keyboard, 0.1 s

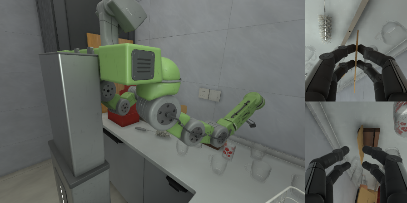R 512 389 814, -8 87 49, -76 26 -60, 24, tips 18 -20 147, 18 20 147, -18 20 147, -18 -20 147. L 114 338 1125, 23 95 -19, 29 12 95, 0, tips 18 8 146, 18 -7 147, -18 -8 147, -18 7 147. Base. Camera 554, 1 27 96, 100 -4 0

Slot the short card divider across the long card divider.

R> f11 w6
